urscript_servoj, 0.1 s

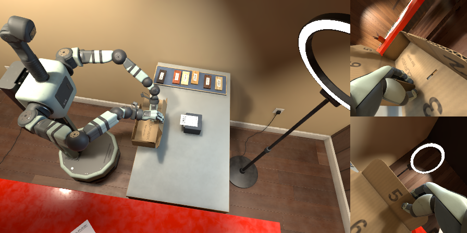R joints 106 23 71 93 31 52 -45, 669 -35 1107, 64 7 -77, 76 9 64, 0, tips 12 37 103, 17 48 105, 3 46 106, -11 46 104. L joints 94 19 43 59 7 -42 -101, 588 97 873, 2 -4 -100, -12 99 -4, 16, tips 13 -30 103, 18 -56 104, 4 -60 104, -10 -56 102. Torso joints 770. Base. Camera 756 -631 2179, -1 50 -86, 99 14 7
servoj([1.8455, 0.3935, 1.2433, 1.6250, 0.5419, 0.9118, -0.7913]) # right
rq_move(255) # right
set_thumb([0.012, 0.037, 0.103]) # right
set_index([0.017, 0.048, 0.105]) # right
set_middle([0.003, 0.046, 0.106]) # right
set_ring([-0.011, 0.046, 0.104]) # right
servoj([1.6493, 0.3315, 0.7556, 1.0217, 0.1296, -0.7292, -1.7671]) # left
rq_move(205) # left
set_thumb([0.013, -0.030, 0.103]) # left
set_index([0.018, -0.056, 0.104]) # left
set_middle([0.004, -0.060, 0.104]) # left
set_ring([-0.010, -0.056, 0.102]) # left
set_torso([0.770])
set_base([0.000, 0.000, 0.0000])

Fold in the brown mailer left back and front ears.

servoj([1.8328, 0.3163, 0.9373, 1.5778, 0.0816, 1.0260, -0.9071]) # right
set_thumb([0.015, 0.053, 0.096]) # right
set_index([0.017, 0.036, 0.101]) # right
set_middle([0.004, 0.037, 0.102]) # right
set_ring([-0.010, 0.040, 0.100]) # right
servoj([1.6177, 0.3129, 0.7450, 0.9841, 0.1311, -0.7434, -1.7740]) # left
rq_move(191) # left
set_thumb([0.013, -0.028, 0.104]) # left
set_index([0.018, -0.058, 0.105]) # left
set_middle([0.004, -0.062, 0.105]) # left
set_ring([-0.011, -0.057, 0.102]) # left
set_torso([0.769])
set_base([0.000, 0.000, 0.0005])
